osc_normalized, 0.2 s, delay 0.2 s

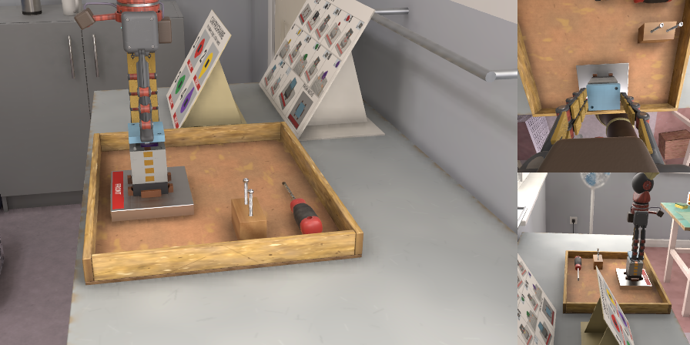R 491 188 142, -1 0 -100, 13 -99 0, 67. Base. Camera 616 -842 494, 5 92 -40, 100 -5 0

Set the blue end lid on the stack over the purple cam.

[0.000, 0.009, -0.030, 0.000, 0.000, 0.000, 0.11, 0.000, 0.000, 0.000]
